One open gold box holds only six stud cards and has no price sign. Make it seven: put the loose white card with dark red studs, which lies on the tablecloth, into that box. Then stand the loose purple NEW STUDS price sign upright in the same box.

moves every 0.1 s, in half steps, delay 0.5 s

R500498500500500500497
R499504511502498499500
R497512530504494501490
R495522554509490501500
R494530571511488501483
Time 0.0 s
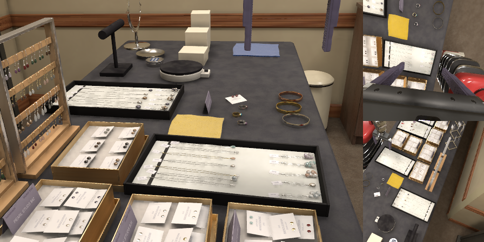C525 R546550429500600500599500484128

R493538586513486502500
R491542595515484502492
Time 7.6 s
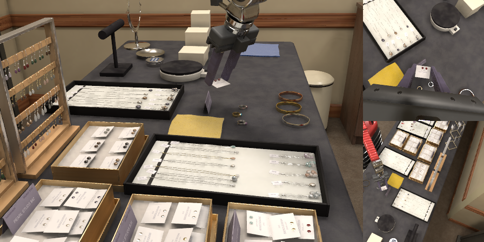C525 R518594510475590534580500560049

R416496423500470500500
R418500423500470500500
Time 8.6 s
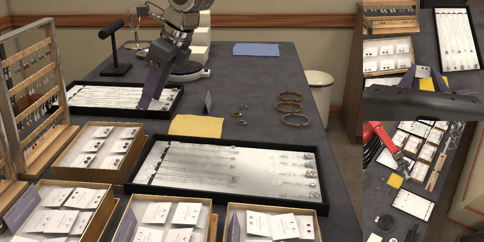C525 R474592468461591516537500593049

R486500488500494500500
R494498494
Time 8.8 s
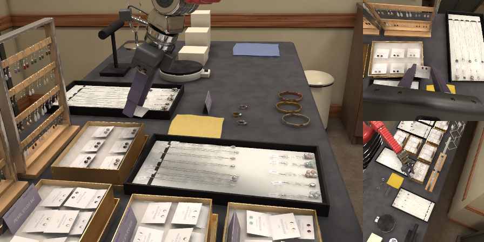C525 R466593460460591512527499596049

R497498497
hold
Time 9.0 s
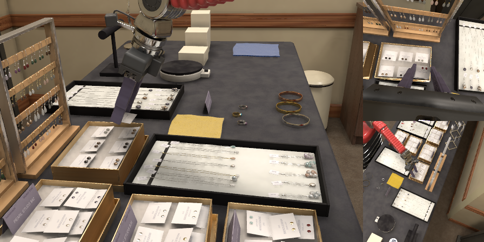C525 R459594454459591508519500598049

hold
hold
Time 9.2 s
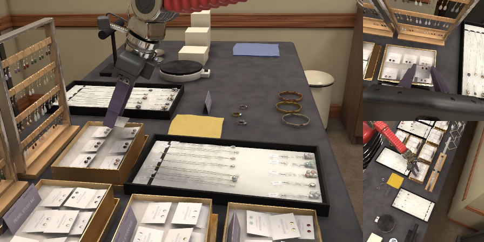C525 R456594451458591507515500599049

R502510501
R504524501
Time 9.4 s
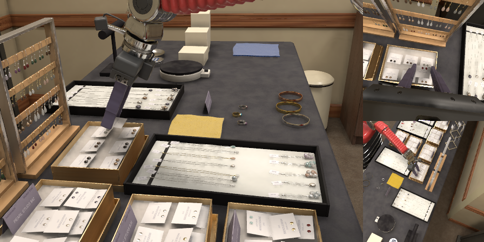C525 R456595451459591506514500599049

R504530501
R502526499
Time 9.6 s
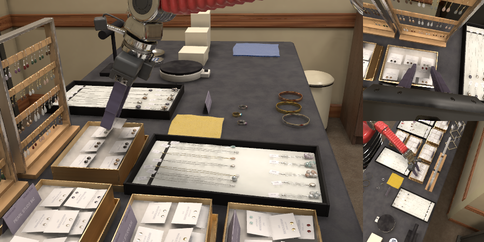C525 R455595451458591506514500599049

R502520499500498500500
R500514500
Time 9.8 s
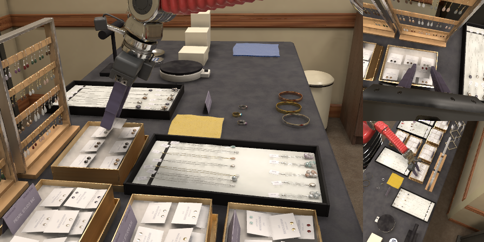C525 R455595451458591506514500599049

hold
R500500500
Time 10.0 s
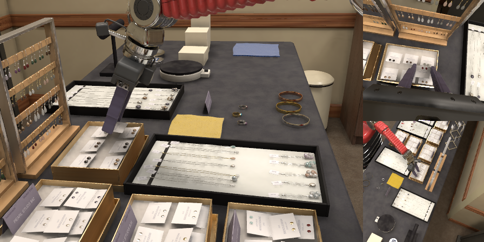C525 R456598451458591506514500599049

hold
hold
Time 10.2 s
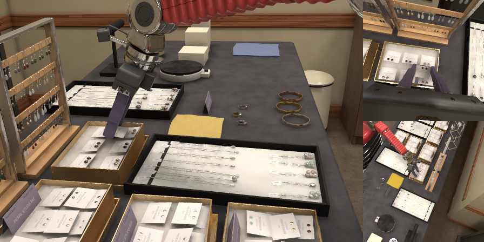C525 R456601451458591506514500599049

R500498500500500500510
hold
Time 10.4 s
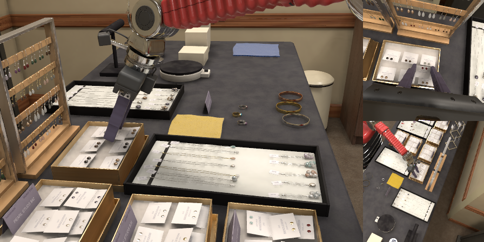C525 R456603451458591505513500599049

hold
hold
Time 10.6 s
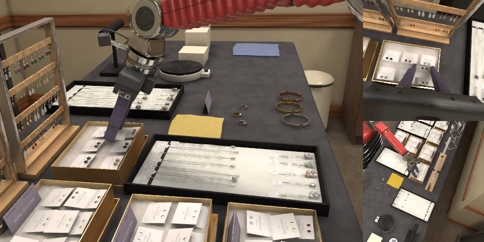C525 R456603451458591506513500599049

hold
hold
hold
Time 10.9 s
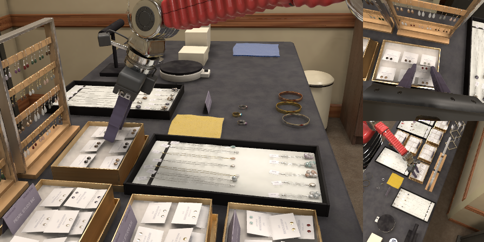C525 R456603451458591506513500599049

hold
R502478499
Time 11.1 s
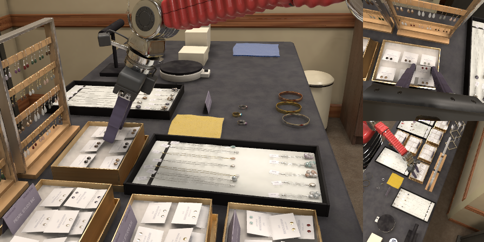C525 R456603451458591505513500599059

R506460500500500500504
R521444513
R538448528500502500514
R559462551
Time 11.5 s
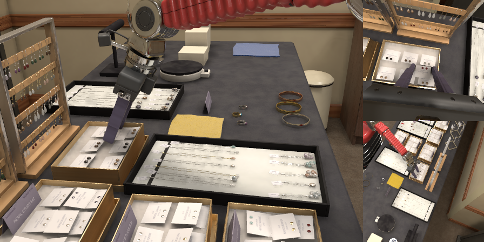C525 R456603451458591506513500599059

R573484568499500498520
R580496578
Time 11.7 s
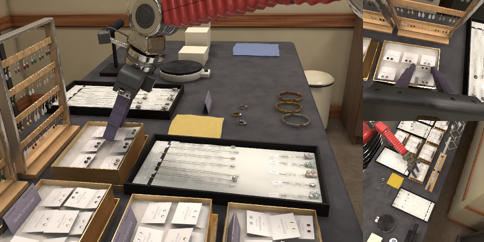C525 R456600451458591506513500599059

R580498578500500500511
R581498580500502500500
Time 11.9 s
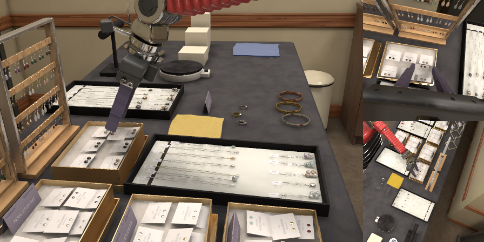C525 R459594453458591506513500599059

R581498580501502498510
R582500577
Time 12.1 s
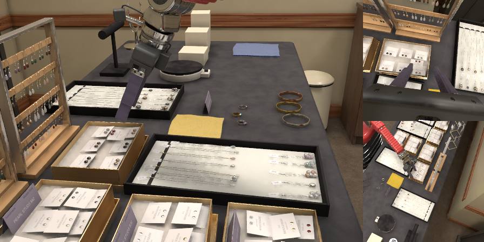C525 R466591459458591506514500599076

R582504577499502498508
R580508578
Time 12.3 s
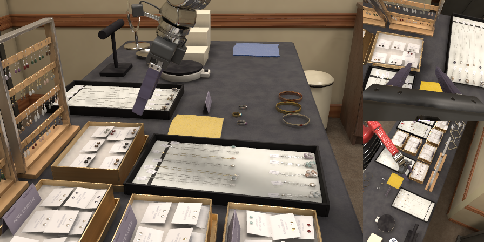C525 R474591467458591506514500599087

R578514577
R574520571
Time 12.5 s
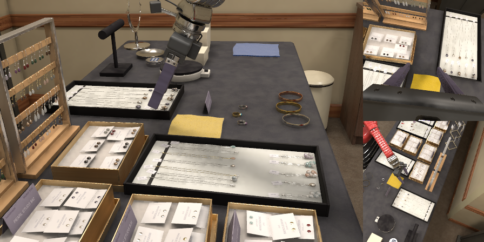C525 R483591476458591506515500599096

R568522565
R554520553
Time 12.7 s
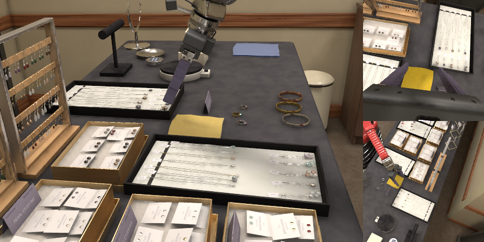C525 R492591485459591506515500599105

R539516540501502498500
R524510524
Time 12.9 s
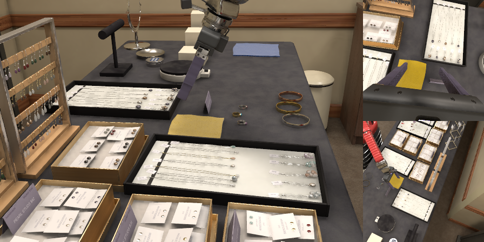C525 R500593493459591506515500599108

R514504512
R507502504
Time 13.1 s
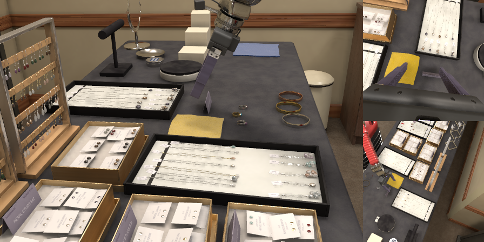C525 R508595501459591506515500599108

R502500501
hold
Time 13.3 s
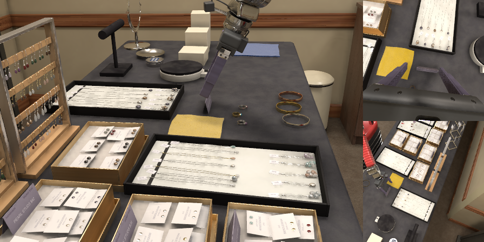C525 R513598506459591506515500599108

hold
hold
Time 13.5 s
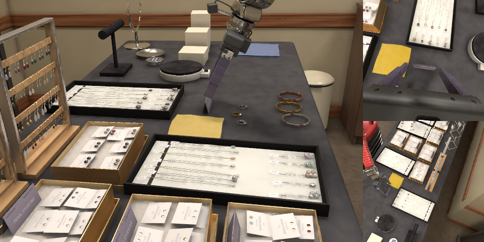C525 R516599508460591507516500599108

R494512502500500500496
R489526505500500500495
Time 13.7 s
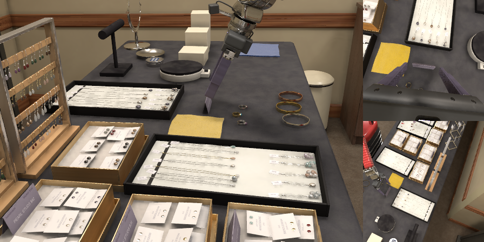C525 R516599509460591507516500599108

R487536506
R489534504
R490530503
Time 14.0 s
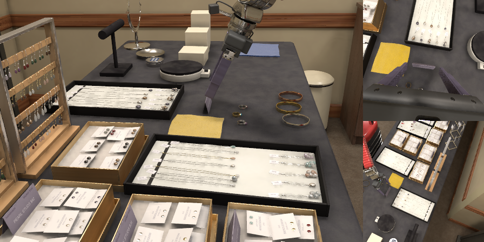C525 R516599509460591507516500599108

R494522502
R496510501
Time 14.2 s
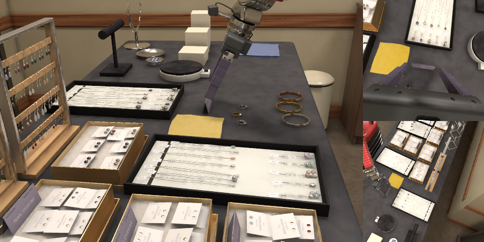C525 R515601509460591507516500599108

hold
hold
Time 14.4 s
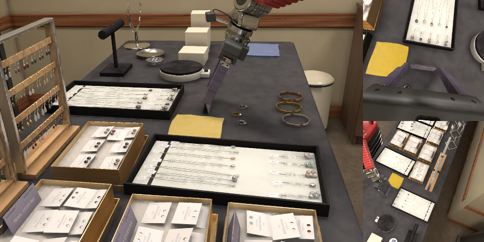C525 R514605510460592507516500599103

hold
R500496500500500500485
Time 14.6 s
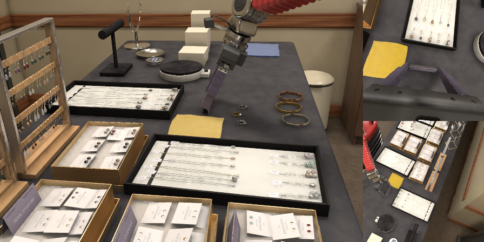C525 R513609510460592507516500599103

hold
hold
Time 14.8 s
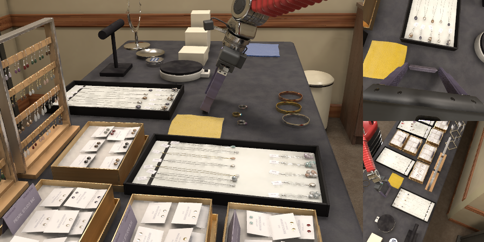C525 R513610510460591507516500599103

hold
hold
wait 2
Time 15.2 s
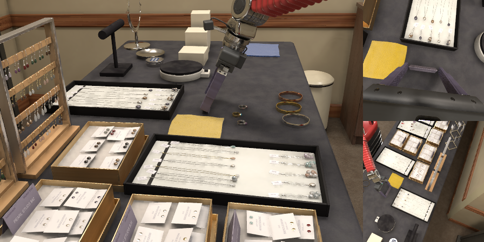C525 R513609510460591507516500599103

hold
hold
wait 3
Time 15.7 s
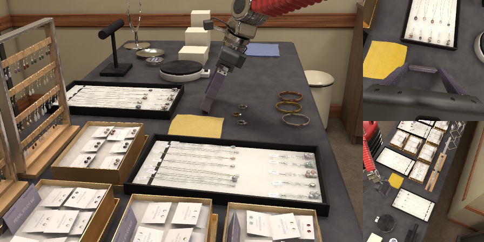C525 R513609510460591507516500599103

R499490498500500500497
R499476498
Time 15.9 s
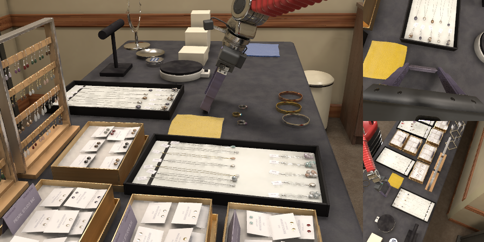C525 R513609510460591507516500599092

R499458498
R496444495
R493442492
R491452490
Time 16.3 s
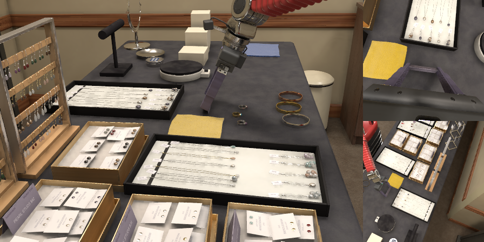C525 R513609510460591507516500599090

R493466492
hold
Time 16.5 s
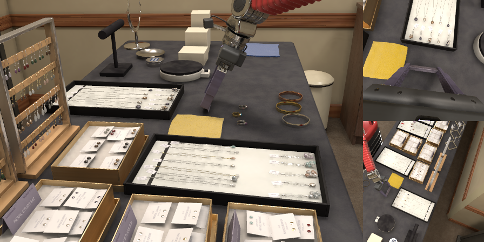C525 R513607510460591507516500599090

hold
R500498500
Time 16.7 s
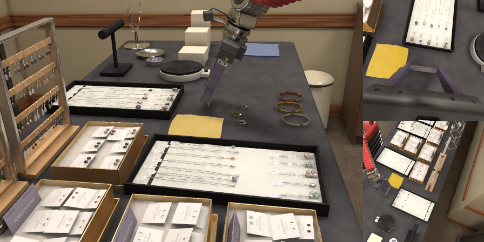C525 R512602510460591507516500599091

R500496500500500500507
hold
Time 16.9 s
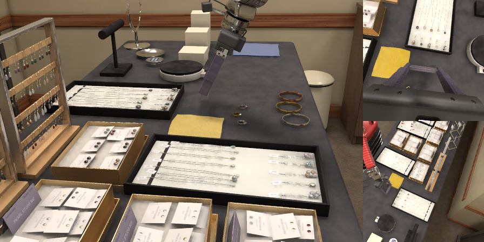C525 R512597509460591507516500599091

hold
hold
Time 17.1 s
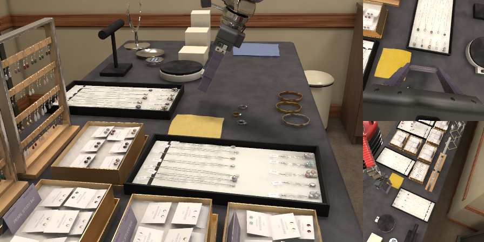C525 R511595508460591507516500599091

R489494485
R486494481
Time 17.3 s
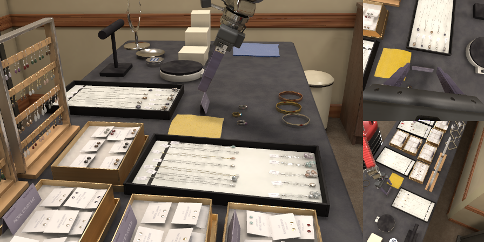C525 R511595508460591507516500599091

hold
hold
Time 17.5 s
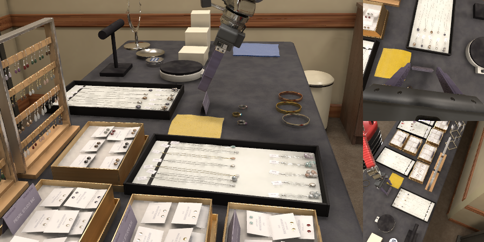C525 R511595508460591507516500599087

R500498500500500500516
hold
